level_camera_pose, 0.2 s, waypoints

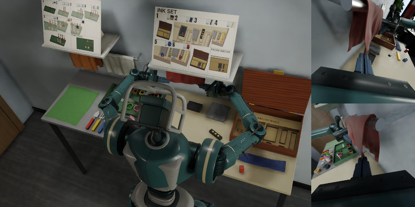R 73 1326 1264, -72 31 62, 67 6 74, 2. L -125 1344 1352, 95 30 -9, -8 -5 -100, 2. Base. Camera 1512, -11 75 65, 99 15 0
R518831566428531562567506574002 L469836588595530491492495400002 B500500500

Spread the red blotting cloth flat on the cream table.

R517830562427530562568519571000 L467834584595529490495482402000
